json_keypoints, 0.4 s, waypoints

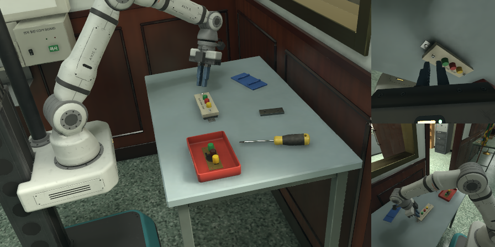R 538 129 828, -31 -26 -92, 64 -77 0, 13. Base. Camera 240 -1089 1414, 15 84 -51, 96 -24 -12
{"arm": {"points": [574.9, 160.0, 938.0, 527.6, 141.6, 828.1, 548.5, 116.5, 828.1]}, "base": [0.0, 0.0, 0.000]}

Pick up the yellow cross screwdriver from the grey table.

{"arm": {"points": [578.6, 145.8, 940.1, 518.6, 141.7, 830.2, 567.8, 89.6, 828.7]}, "base": [-0.2, 0.0, 0.000]}
